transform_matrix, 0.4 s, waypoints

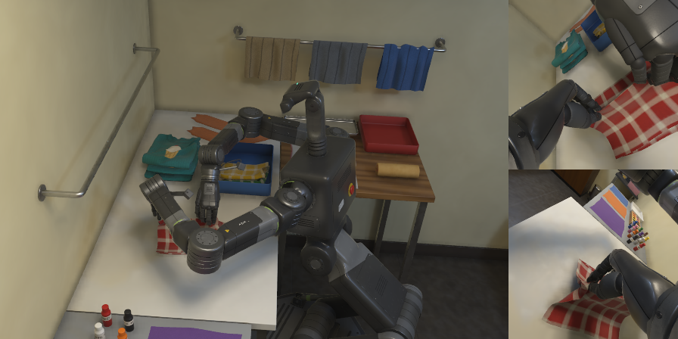R 318 223 82, 0 0 -100, -41 91 0, 0, tips 10 38 124, 18 49 125, 4 52 126, -13 48 121, -28 49 109. L 459 287 82, 0 0 -100, -41 91 0, 0, tips 16 -37 126, 23 -50 126, 5 -51 125, -13 -47 122, -27 -48 109. Base. Camera -393 1483 1246, 34 -76 -55, -90 -44 4
right matrix: -0.911 -0.412 -0.001 0.318 -0.412 0.911 -0.001 0.223 0.001 0.000 -1.000 0.082; gripper: 0.000; thumb: 0.010 0.038 0.124; index: 0.018 0.049 0.125; middle: 0.004 0.052 0.126; ring: -0.013 0.048 0.121; little: -0.028 0.049 0.109
left matrix: -0.914 -0.407 0.005 0.459 -0.407 0.914 0.002 0.287 -0.005 0.000 -1.000 0.082; gripper: 0.000; thumb: 0.016 -0.037 0.126; index: 0.023 -0.050 0.126; middle: 0.005 -0.051 0.125; ring: -0.013 -0.047 0.122; little: -0.027 -0.048 0.109
base: 0.000 0.000 0.000

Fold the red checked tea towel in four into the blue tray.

right matrix: -0.911 -0.412 -0.002 0.318 -0.412 0.911 -0.002 0.223 0.002 -0.001 -1.000 0.095; thumb: 0.018 0.062 0.115; index: 0.020 0.036 0.120; middle: 0.005 0.044 0.122; ring: -0.013 0.048 0.122
left matrix: -0.914 -0.406 0.004 0.459 -0.406 0.914 0.003 0.287 -0.005 0.001 -1.000 0.095; thumb: 0.017 -0.065 0.114; index: 0.019 -0.036 0.120; middle: 0.005 -0.045 0.122; ring: -0.013 -0.048 0.122; little: -0.027 -0.049 0.109
